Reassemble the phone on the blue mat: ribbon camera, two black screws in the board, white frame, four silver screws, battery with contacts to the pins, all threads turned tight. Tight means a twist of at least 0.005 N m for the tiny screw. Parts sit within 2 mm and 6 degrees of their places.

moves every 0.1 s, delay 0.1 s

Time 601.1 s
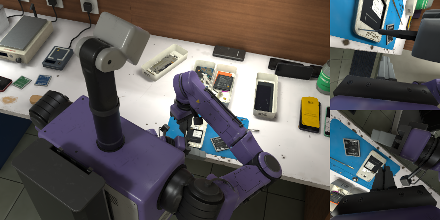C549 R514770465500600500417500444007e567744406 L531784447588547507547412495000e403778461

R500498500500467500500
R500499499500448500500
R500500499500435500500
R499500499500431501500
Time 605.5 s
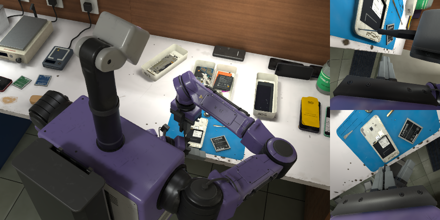C549 R514771464501600500571500429007e574728406 L531784447588547507547412495000e403778461

R499503501500573501500
R500503501500573501500e490527498
R500503501500573501500
R500503501500573501500
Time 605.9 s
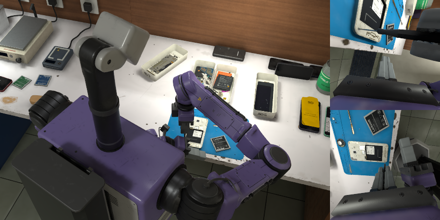C549 R514771465500600500490500401007e571735406 L531784447588547507547412494000e403778461

R500503501500573500500
R500503501500573500500
R500503501500573501500
R501503500500569501500
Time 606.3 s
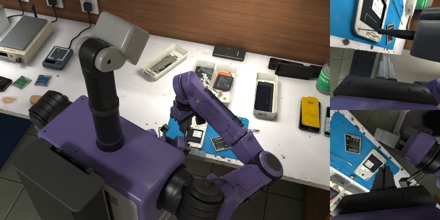C549 R514771465501600500416501445007e567743406 L531784447588547507547412494000e403778461

R500503500500548501500
R500503500
hold
R500503500500501501500
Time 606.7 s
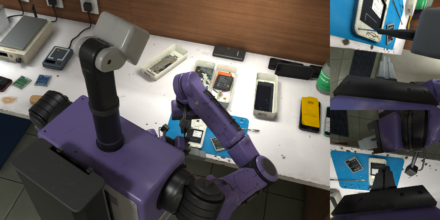C549 R515771465500600500400500496007e564747405 L531784447588547507547412494000e403778461

hold
hold
R499500500
R499497500499498500500
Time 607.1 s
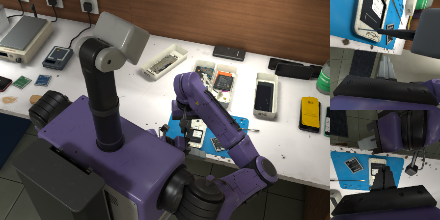C549 R515771465500600500400500497007e564748405 L531784447588547507547412494000e403778461

R499496500499493500500
R500496500500485500500
R500497500500467500500
R500499500500448500500
